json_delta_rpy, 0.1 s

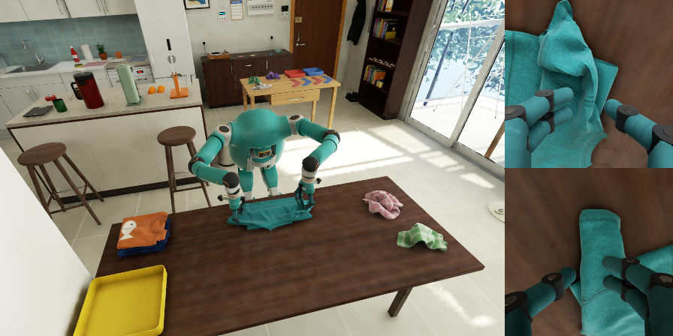R 620 -231 59, -6 7 -100, -93 37 8, 27, tips 0 -22 144, 12 22 146, -12 22 146. L 632 91 75, 1 -7 -100, 97 26 -1, 33, tips 0 25 145, 12 -24 146, -12 -25 146. Base. Camera 1502 -302 959, -81 14 -58, 20 98 -5

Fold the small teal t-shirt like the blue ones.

{"right": {"position": {"x": -0.1, "y": 0.1, "z": -0.4}, "rotation": {"roll": -0.2, "pitch": 0.5, "yaw": -0.3}, "grip": 0.23, "thumb": {"thumb_x": 0.0, "thumb_y": -1.3, "thumb_z": 0.4}, "middle": {"middle_x": 0.0, "middle_y": 0.9, "middle_z": 0.6}}, "left": {"position": {"x": 0.1, "y": -1.2, "z": -1.4}, "grip": 0.28}}
